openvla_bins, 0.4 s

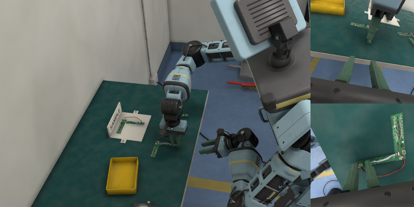R 92 173 1702, 13 77 63, -94 -11 32, 16. L 209 194 1647, -78 24 57, 31 -65 70, 34. Base. Camera 1289, -8 -75 -66

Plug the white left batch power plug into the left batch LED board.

126 130 132 129 126 128 37 128 128 128 128 128 128 78 128 128 128
